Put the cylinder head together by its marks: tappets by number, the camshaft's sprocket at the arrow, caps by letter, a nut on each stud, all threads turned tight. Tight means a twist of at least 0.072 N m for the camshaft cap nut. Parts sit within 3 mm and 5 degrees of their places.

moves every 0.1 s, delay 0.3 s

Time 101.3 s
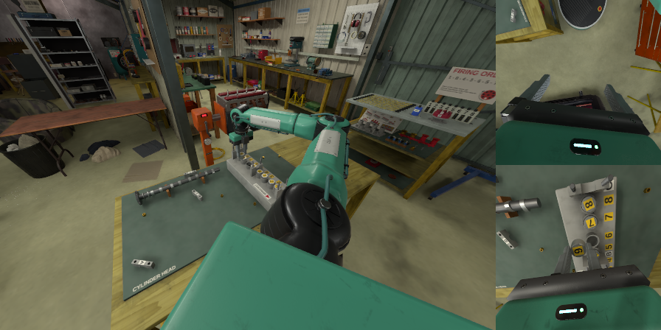C539 R493624425500600500582500558029e571565372 L395525193500600500517500401110e416504109 E434538

R502509499
R500505498
R500502498
hold
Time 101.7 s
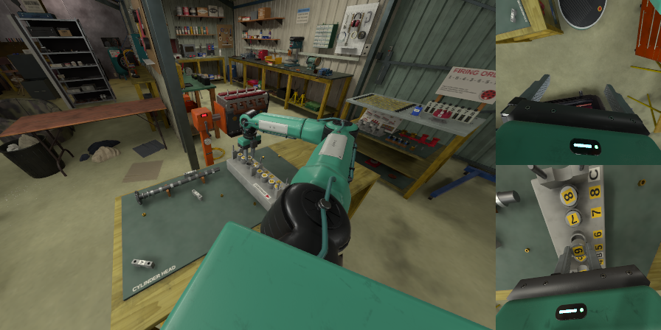C539 R503630427500600500582500558029e576567370 L395525193500600500517500401110e416504109 E434538

hold
hold
hold
hold
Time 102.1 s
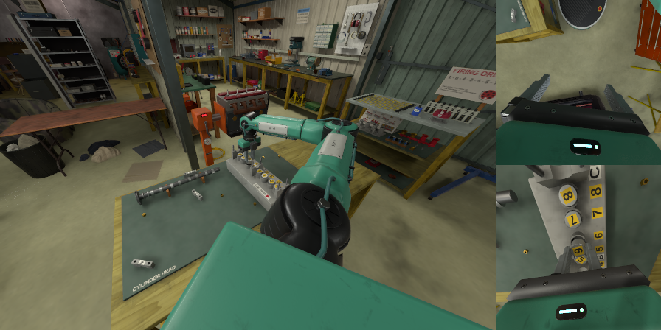C539 R503633427500600500582500558029e576567370 L395525193500600500517500401110e416504109 E434538

hold
hold
R500498498
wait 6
R500499499
R500501499
R500503499
R501504499501500500500
R501503499
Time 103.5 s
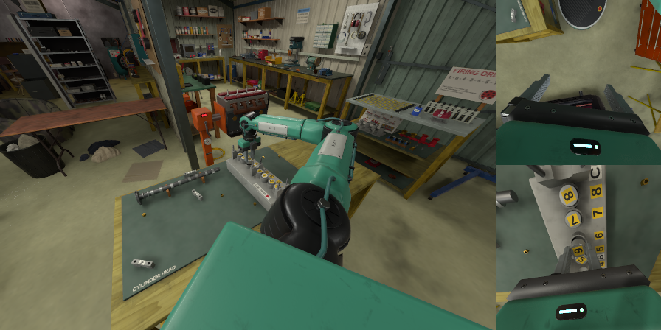C539 R503633426500600500582500558029e576566370 L395525193500600500517500401110e416504109 E434538

R501503498
R500503498
R500504499
R500504499
